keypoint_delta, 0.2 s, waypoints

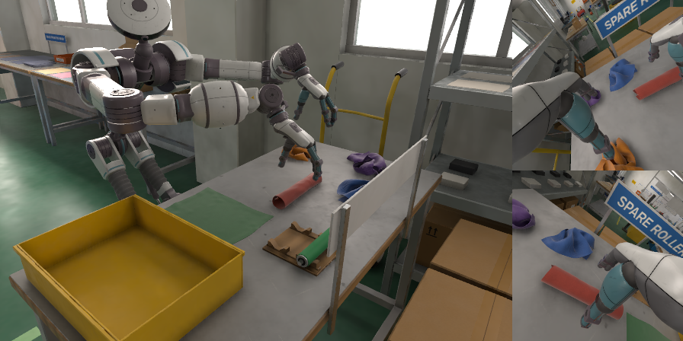R 147 516 1133, 0 100 0, 80 0 -60, 119, tips 22 -11 152, 30 126 155, 6 130 155. L 223 423 1389, -1 100 0, -83 -1 57, 119, tips 22 14 152, 30 -130 154, 6 -130 154. Base. Camera 1465, 0 42 91, 100 -1 0

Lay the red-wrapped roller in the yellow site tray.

R500502499512500491488500509t499510501i500494500m500491500 L500500500 B500500500
